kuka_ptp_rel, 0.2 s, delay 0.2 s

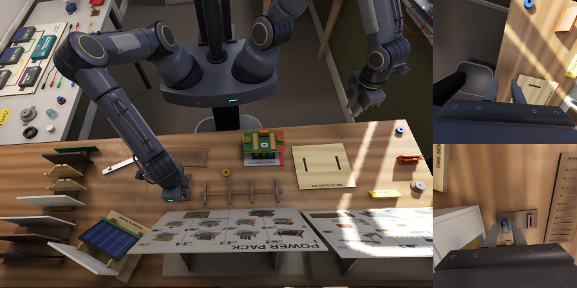R joints 3 55 16 86 -42 52 -52, 533 -129 889, -1 1 -100, -100 2 1, 30. L joints 36 10 -5 114 -20 44 -109, 303 450 981, 0 0 -100, 99 17 0, 27. Torso joints 575. Base. Camera 787 77 1659, -49 -10 -87, 0 99 -11

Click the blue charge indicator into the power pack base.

; hold
